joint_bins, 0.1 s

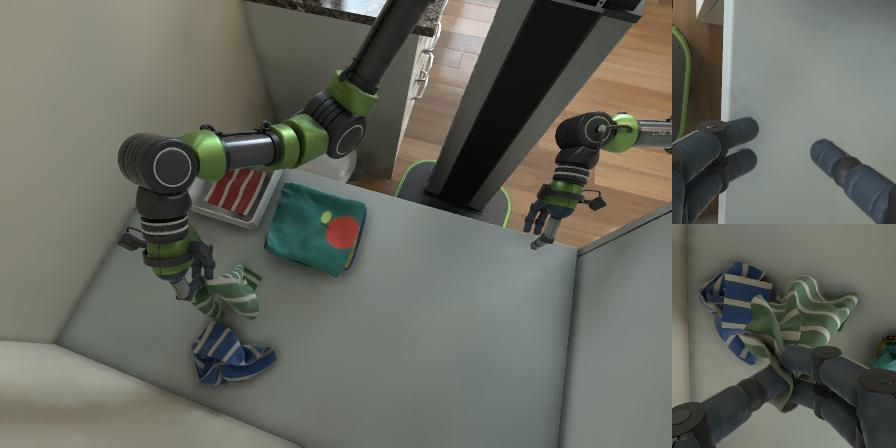R joints 23 39 90 31 -88 146, 695 -410 234, 16 3 -99, -93 -34 -16, 0, tips 0 -5 142, 12 7 145, -12 6 144. L joints -65 -45 140 -63 -78 -101, 283 148 52, 42 6 -91, 90 14 42, 34, tips 0 26 145, 12 -25 147, -12 -25 147. Torso joints 604. Base. Camera 709 -109 831, -32 -20 -93, -43 90 -5

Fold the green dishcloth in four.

124 126 133 127 125 131 0 128 128 128 128 128 128 128 128 128 128 128 128 128 128 128 68 128 128 128 128 128 128 128 128 128 128 128 128 128
